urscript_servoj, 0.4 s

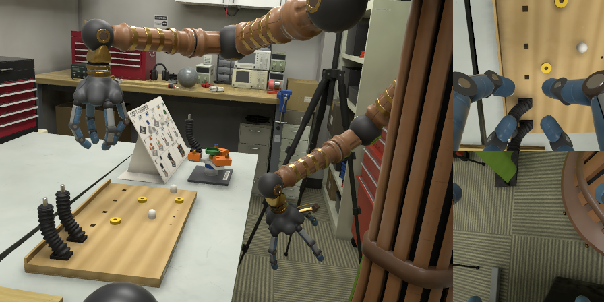R joints 5 36 -106 80 35 -103 -6, 360 17 620, 5 -52 -85, -13 84 -52, 195, tips 0 -110 179, 109 0 179, 0 109 179, -109 0 179. L joints -7 76 92 104 -76 -92 1, 509 645 998, 1 -1 -100, 15 -99 1, 52, tips 0 36 179, 36 0 179, 0 -35 179, -36 0 179. Torso joints 412. Base. Camera -601 907 1311, 82 -50 -28, -50 -86 7
servoj([0.0813, 0.6257, -1.8518, 1.3908, 0.6023, -1.8053, -0.1033]) # right
rq_move(0) # right
set_thumb([0.000, -0.110, 0.179]) # right
set_index([0.109, 0.000, 0.179]) # right
set_middle([0.000, 0.109, 0.179]) # right
set_ring([-0.109, 0.000, 0.179]) # right
servoj([-0.1195, 1.3308, 1.6045, 1.8187, -1.3213, -1.6043, 0.0253]) # left
rq_move(188) # left
set_thumb([0.000, 0.036, 0.179]) # left
set_index([0.036, 0.000, 0.179]) # left
set_middle([0.000, -0.035, 0.179]) # left
set_ring([-0.036, 0.000, 0.179]) # left
set_torso([0.412])
set_base([0.000, 0.000, 0.0000])

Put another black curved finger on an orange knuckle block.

servoj([0.0674, 1.3037, 1.5990, 1.7447, -1.3007, -1.5904, -0.0794]) # left
rq_move(187) # left
set_base([0.000, 0.000, 0.0003])
